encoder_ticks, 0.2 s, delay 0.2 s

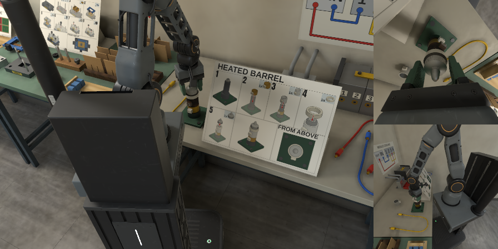R joints 25 12 141 0 27 131, 321 -121 965, 0 0 -100, -42 91 0, 54. Torso joints 575. Base. Camera -715 -283 1769, 71 14 -69, 10 -99 -10
2330,2189,3648,2045,2355,3537,54,575,0,0,2048

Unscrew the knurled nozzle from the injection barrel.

2330,2189,3648,2046,2356,3954,30,575,0,0,2048
